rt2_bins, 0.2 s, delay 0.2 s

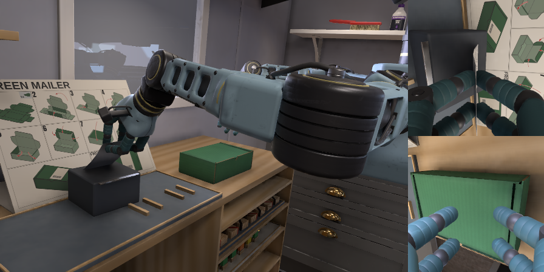R 556 -95 1015, 2 50 -87, -3 -87 -50, 33, tips 19 -25 131, 19 24 131, -19 25 131, -19 -25 131. L 532 405 1043, 69 -6 -72, 72 -7 69, 0, tips 19 5 131, 19 -7 131, -19 -6 130, -19 5 130. Base. Camera 6 844 1226, 55 -80 -22, -81 -58 8

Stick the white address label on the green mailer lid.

0 128 128 128 128 128 128 179 128 128 128 128 128 128 128 128 128 128 128 128 129 106 138 128 134 129 255 128 128 128 128 128 128 128 128 128 128 128 128 128 128 128
